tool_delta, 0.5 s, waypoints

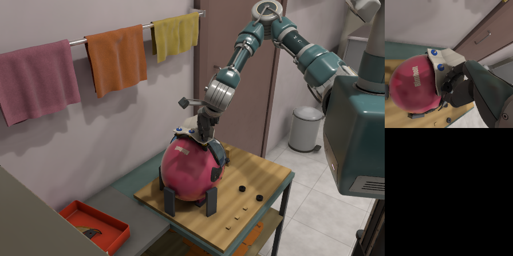R 42 556 920, -1 100 0, -17 0 98, 19, tips 15 30 124, 24 63 125, 6 65 125, -10 43 56, -22 42 51. Base. Camera 1639, 0 50 87, 100 0 0

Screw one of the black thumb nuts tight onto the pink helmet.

R501499500500500500485t501511497i499493498m500492497r500499500l501500500 B500500500
